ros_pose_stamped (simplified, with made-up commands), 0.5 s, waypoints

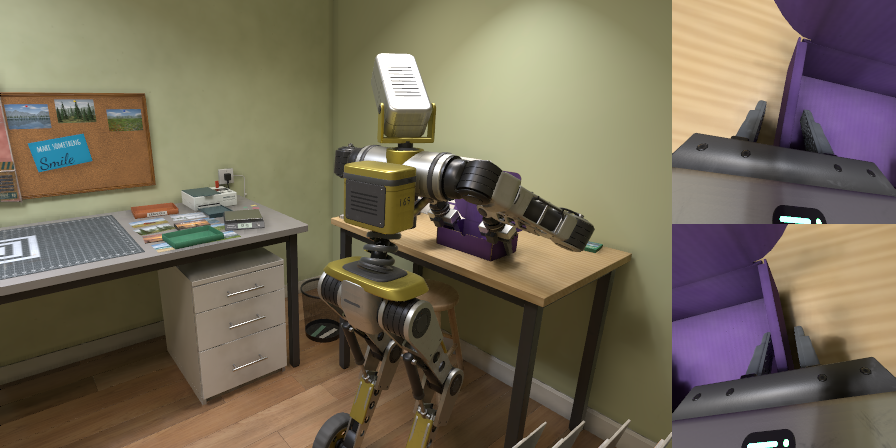R 463 -129 25, 55 -8 -83, -14 -99 0, 30. L 494 94 26, 56 -8 -82, -13 -99 0, 49. Base. Camera -928 -712 531, 67 68 -29, 71 -70 1
right_pose: {position: {x: 0.4634, y: -0.1294, z: 0.0249}, orientation: {x: 0.954, y: -0.066, z: 0.291, w: 0.020}}
right_gripper: {position: 0.0296}
left_pose: {position: {x: 0.4941, y: 0.0939, z: 0.0256}, orientation: {x: 0.953, y: -0.064, z: 0.296, w: 0.021}}
left_gripper: {position: 0.0488}
base: {forward: 0.0000, left: 0.0000, turn_left: 0.000}

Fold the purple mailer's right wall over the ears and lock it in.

right_pose: {position: {x: 0.4637, y: -0.1292, z: 0.0239}, orientation: {x: 0.954, y: -0.066, z: 0.292, w: 0.021}}
left_pose: {position: {x: 0.4948, y: 0.0942, z: 0.0243}, orientation: {x: 0.953, y: -0.064, z: 0.296, w: 0.021}}
left_gripper: {position: 0.1043}
